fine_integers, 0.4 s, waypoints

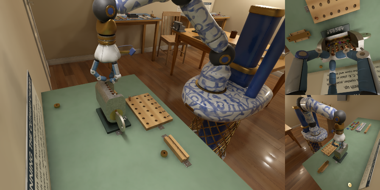R 586 -94 184, 0 0 -100, 71 70 0, 19, tips 0 -17 132, 15 9 133, -15 9 132. Base. Camera 767 443 514, -44 -69 -58, -87 49 7
58586,-9424,18440,-12142,-28928,31,1864,0,-1695,13250,1504,875,13270,-1526,879,13240,0,0,0

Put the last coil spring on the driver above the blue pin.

51438,-10521,15442,-12243,-28831,47,1855,0,-1712,13255,1520,873,13264,-1552,881,13236,0,0,-3
